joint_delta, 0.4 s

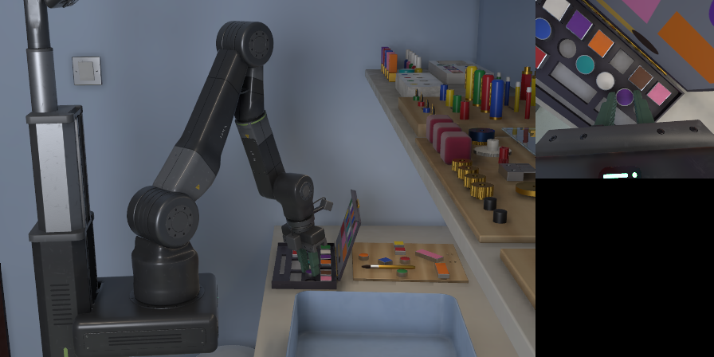R joints -40 42 116 -6 9 9, 407 203 29, 18 13 -97, 60 -80 0, 26. Torso joints 425. Base. Camera 182 -1568 731, 7 97 -25, 100 -7 -2

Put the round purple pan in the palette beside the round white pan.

R500500499501501499515 B500500500
